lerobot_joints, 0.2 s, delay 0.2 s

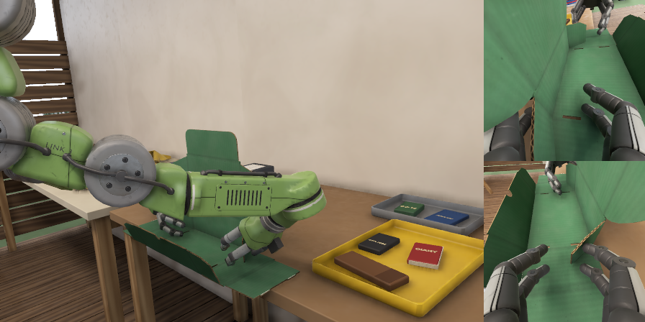R joints 21 -6 59 27 87 -119 21, 493 -166 45, 5 76 -65, 100 -6 0, 53, tips 18 -33 147, 18 36 147, -18 33 147, -18 -33 147. L joints 16 -7 45 41 91 -100 9, 530 100 37, 26 -83 -50, -96 -18 -20, 56, tips 18 36 147, 18 -36 146, -18 -36 147, -18 37 146. Torso joints 750. Base. Camera -13 -784 406, 64 75 -20, 75 -66 -7
{"right_j1.pos": 21.5, "right_j2.pos": -6.2, "right_j3.pos": 59.4, "right_j4.pos": 26.7, "right_j5.pos": 87.3, "right_j6.pos": -119.3, "right_j7.pos": 21.0, "right_grip.pos": 42, "right_thumb_x.pos": 18.4, "right_thumb_y.pos": -32.6, "right_thumb_z.pos": 146.8, "right_index_x.pos": 18.4, "right_index_y.pos": 36.0, "right_index_z.pos": 146.9, "right_middle_x.pos": -18.4, "right_middle_y.pos": 33.0, "right_middle_z.pos": 146.6, "right_ring_x.pos": -18.4, "right_ring_y.pos": -32.8, "right_ring_z.pos": 146.5, "left_j1.pos": 15.9, "left_j2.pos": -7.3, "left_j3.pos": 45.1, "left_j4.pos": 40.7, "left_j5.pos": 91.3, "left_j6.pos": -100.1, "left_j7.pos": 8.5, "left_grip.pos": 45, "left_thumb_x.pos": 18.5, "left_thumb_y.pos": 36.5, "left_thumb_z.pos": 146.7, "left_index_x.pos": 18.4, "left_index_y.pos": -35.9, "left_index_z.pos": 146.4, "left_middle_x.pos": -18.4, "left_middle_y.pos": -36.0, "left_middle_z.pos": 146.7, "left_ring_x.pos": -18.4, "left_ring_y.pos": 36.7, "left_ring_z.pos": 146.3, "t1.pos": 749.8, "forward.pos": 0.0, "left.pos": 0.0, "turn_left.pos": 0.0}

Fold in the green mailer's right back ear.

{"right_j1.pos": 15.3, "right_j2.pos": -22.2, "right_j3.pos": 68.5, "right_j4.pos": 36.4, "right_j5.pos": 81.9, "right_j6.pos": -109.7, "right_j7.pos": 25.3, "right_grip.pos": 38, "right_thumb_x.pos": 18.3, "right_thumb_y.pos": -33.3, "right_thumb_z.pos": 146.5, "right_index_x.pos": 18.4, "right_index_y.pos": 30.8, "right_index_z.pos": 146.0, "right_middle_x.pos": -18.4, "right_middle_y.pos": 33.0, "right_middle_z.pos": 146.7, "right_ring_x.pos": -18.4, "right_ring_y.pos": -32.4, "right_ring_z.pos": 146.3, "left_j1.pos": 15.4, "left_j2.pos": -6.9, "left_j3.pos": 41.7, "left_j4.pos": 43.1, "left_j5.pos": 90.4, "left_j6.pos": -97.8, "left_j7.pos": 6.1, "left_grip.pos": 44, "left_thumb_x.pos": 18.4, "left_thumb_y.pos": 36.7, "left_thumb_z.pos": 146.8, "left_index_x.pos": 18.4, "left_index_y.pos": -35.1, "left_index_z.pos": 147.0, "left_middle_x.pos": -18.4, "left_middle_y.pos": -36.4, "left_middle_z.pos": 146.7, "left_ring_x.pos": -18.4, "left_ring_y.pos": 32.5, "left_ring_z.pos": 148.1, "t1.pos": 748.5, "forward.pos": 0.0, "left.pos": 0.0, "turn_left.pos": 0.0}
